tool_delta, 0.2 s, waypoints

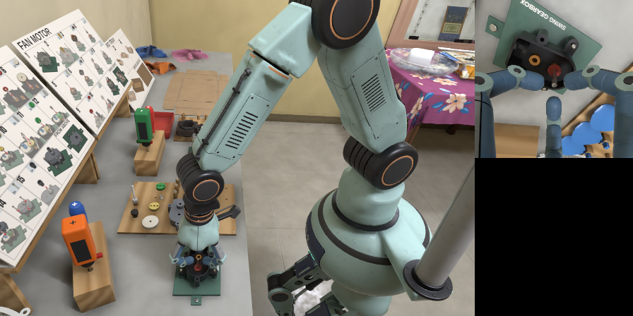R -45 606 408, -1 100 0, 4 0 -100, 25, tips 0 -20 133, 18 10 133, -18 10 133. Base. Camera 671, 5 60 80, 100 -8 0

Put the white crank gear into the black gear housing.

R494494495500500502519t500488501i510506500m490506500 B500500500
